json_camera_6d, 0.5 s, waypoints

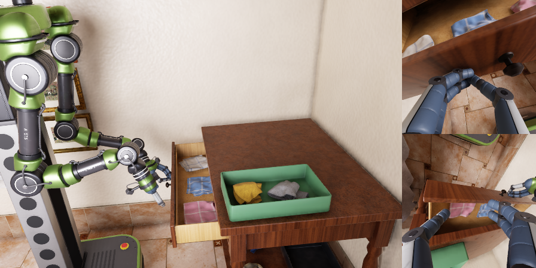R -171 243 1201, 23 58 78, -49 -62 61, 69, tips 0 -44 146, 12 43 147, -12 43 147. L -169 230 1590, 80 51 31, -18 70 -69, 0, tips 0 6 143, 12 0 143, -12 -3 146. Base. Camera 1542, -5 -90 -43
{"right": {"position": [-0.171, 0.243, 1.201], "rotation": [-0.844, 0.518, -0.141, -0.486, -0.625, 0.611], "gripper": 0.069, "thumb": [0.000, -0.044, 0.146], "index": [0.012, 0.043, 0.147], "middle": [-0.012, 0.043, 0.147]}, "left": {"position": [-0.169, 0.230, 1.590], "rotation": [0.570, -0.496, -0.655, -0.178, 0.704, -0.687], "gripper": 0.000, "thumb": [0.000, 0.006, 0.143], "index": [0.012, 0.000, 0.143], "middle": [-0.012, -0.003, 0.146]}, "base": [0.000, 0.000, 0.000]}

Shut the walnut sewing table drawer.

{"right": {"position": [-0.170, 0.244, 1.201], "rotation": [-0.844, 0.517, -0.142, -0.486, -0.626, 0.610], "gripper": 0.070, "thumb": [0.000, -0.044, 0.145], "index": [0.012, 0.043, 0.147], "middle": [-0.012, 0.043, 0.147]}, "left": {"position": [-0.108, 0.222, 1.591], "rotation": [0.498, -0.533, -0.684, -0.145, 0.726, -0.672], "gripper": 0.000, "thumb": [0.000, 0.007, 0.144], "index": [0.012, -0.005, 0.146], "middle": [-0.012, -0.002, 0.146]}, "base": [0.000, 0.000, 0.000]}
